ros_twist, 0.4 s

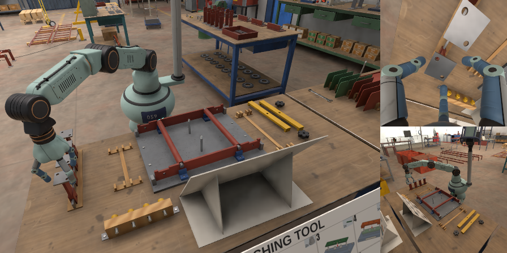R 548 -400 141, -1 0 -100, -1 100 0, 81, tips 0 -48 147, 42 24 146, -42 24 146. Base. Camera 1174 -179 676, -77 27 -58, 36 93 -4

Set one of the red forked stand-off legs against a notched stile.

twist: {linear: {x: 0.005, y: 0.001, z: -0.122}, angular: {x: -0.01, y: -0.02, z: 0.00}}
gripper: {position: 0.044}
thumb: {thumb_x: 0.000, thumb_y: 0.035, thumb_z: 0.000}
index: {index_x: -0.027, index_y: -0.016, index_z: 0.000}
middle: {middle_x: 0.027, middle_y: -0.016, middle_z: 0.000}
cmd_vel: {linear: {x: 0.000, y: 0.000}, angular: {z: 0.000}}
